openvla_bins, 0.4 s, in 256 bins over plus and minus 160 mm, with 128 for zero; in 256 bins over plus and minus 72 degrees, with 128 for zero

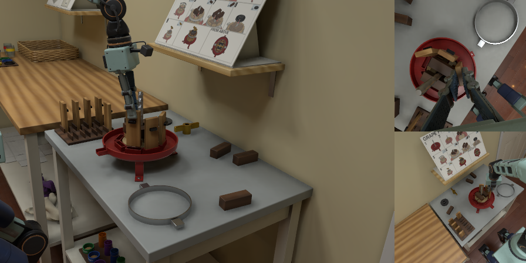R -183 -59 1088, 12 93 34, -17 36 -92, 11. Base. Camera 550, 5 -93 -37

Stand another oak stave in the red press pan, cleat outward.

128 135 132 128 128 128 0 128 128 128
